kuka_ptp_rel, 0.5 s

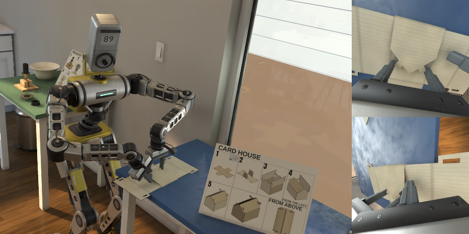R joints 63 29 -76 92 -99 59 -134, 472 4 808, 8 55 -83, 19 -83 -53, 0. L joints 87 29 -104 102 -96 76 -102, 414 86 804, 0 0 -100, 7 -100 0, 78. Torso joints 352. Base. Camera 1525 -984 1747, -63 67 -39, 69 72 11

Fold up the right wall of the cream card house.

R: PTP_REL {A1 -0.90, A2 -0.23, A3 -0.37, A4 -1.00, A5 -0.32, A6 -0.92, A7 -0.95}
L: PTP_REL {A1 -0.21, A2 -0.31, A3 -0.04, A4 -0.42, A5 -0.03, A6 -0.04, A7 0.42}
L: GRIP(60.3)
